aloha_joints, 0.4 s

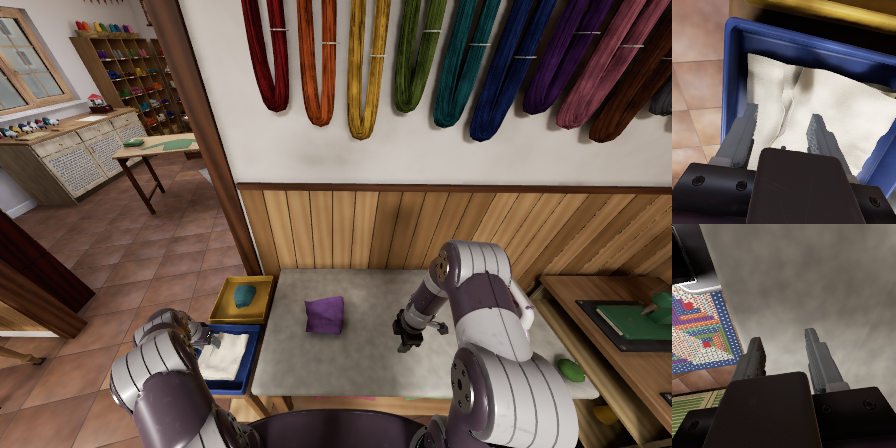R joints 8 18 49 101 24 12 -122, 376 -205 1015, 3 7 -100, 100 0 3, 45. L joints 45 72 42 29 14 36 -56, 429 508 844, 11 -9 -99, 0 -100 9, 55. Torso joints 891. Base. Camera 41 14 1780, 78 0 -63, 0 -100 1
[0.779, 1.255, 0.734, 0.510, 0.247, 0.632, -0.969, 0.59, 0.139, 0.319, 0.851, 1.757, 0.419, 0.203, -2.123, 0.48, 0.891, 0.000, 0.000, 0.000]

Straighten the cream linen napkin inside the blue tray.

[0.771, 1.292, 0.721, 0.492, 0.235, 0.608, -0.957, 0.59, 0.139, 0.318, 0.851, 1.758, 0.419, 0.203, -2.123, 0.48, 0.891, 0.000, 0.000, 0.000]
